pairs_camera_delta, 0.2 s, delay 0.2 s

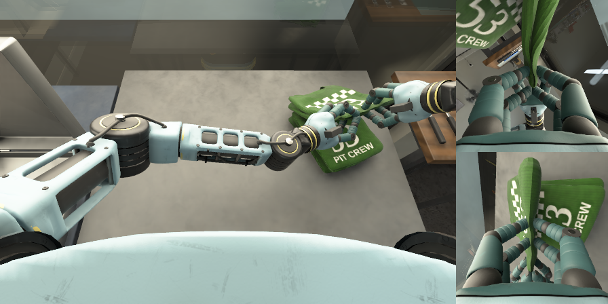R 370 -113 558, -21 -7 98, 34 93 14, 2, tips 18 -10 128, 19 8 128, -19 9 129, -19 -8 128. L 297 -86 538, 85 -38 37, -33 -92 -21, 4, tips 19 11 129, 19 -9 129, -19 -5 128, -19 6 128. Base. Head 0 64. Camera 634, 0 -43 -90

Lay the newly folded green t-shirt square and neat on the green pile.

R: position x=+3 y=+8 z=-3 rotation rx=+2.8 ry=-0.9 rz=+0.4 grip=-2 thumb thumb_x=+0 thumb_y=+25 thumb_z=-16 index index_x=+0 index_y=-36 index_z=-29 middle middle_x=+0 middle_y=-37 middle_z=-30 ring ring_x=+0 ring_y=+36 ring_z=-28 | L: position x=+3 y=+8 z=-2 rotation rx=+1.4 ry=-1.1 rz=+0.0 grip=-4 thumb thumb_x=+0 thumb_y=-12 thumb_z=-5 index index_x=+0 index_y=+16 index_z=-8 middle middle_x=+0 middle_y=+13 middle_z=-7 ring ring_x=+0 ring_y=-13 ring_z=-7 | base forward=+0 left=+0 turn_left=+0.0
